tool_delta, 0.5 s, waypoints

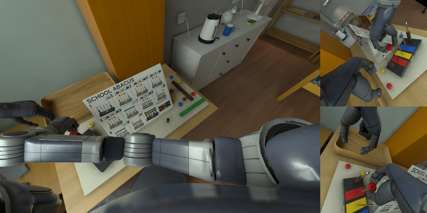R -389 502 178, 1 100 0, -22 0 98, 22, tips 15 27 124, 24 64 125, 6 65 125, -11 43 56, -22 42 51. L -519 479 222, 0 100 0, -90 0 -45, 46, tips 15 -16 124, 24 -77 125, 6 -77 125, -10 -40 66, -22 -39 60. Base. Head -11 57. Camera 689, 0 84 54, 100 0 0

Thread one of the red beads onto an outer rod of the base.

R501500506499501499485t501515496i499495499m499491497r500500499l501499500 L500500500500500500501t500500500i500500500m500500500r500501500l500501500 E499500
